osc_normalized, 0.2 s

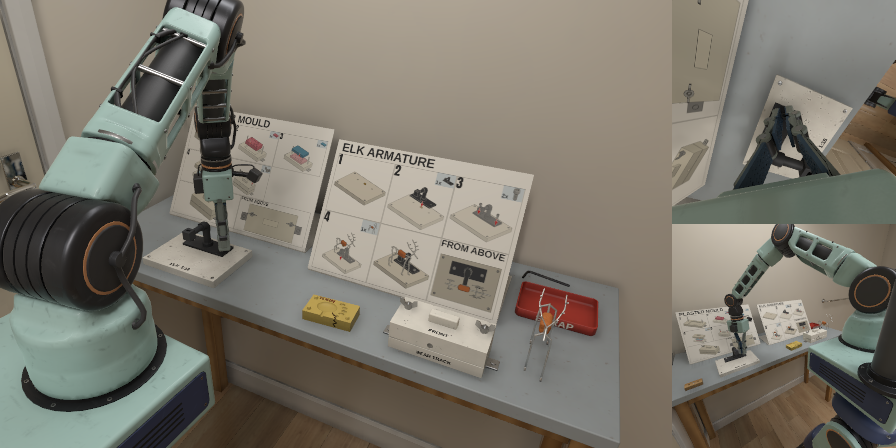R 530 270 47, -1 0 -100, -74 -67 1, 8. Camera -206 -438 636, 77 43 -48, 50 -87 2

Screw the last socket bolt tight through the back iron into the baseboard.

[-0.001, -0.003, 0.000, 0.001, -0.013, -0.670, 1.00]
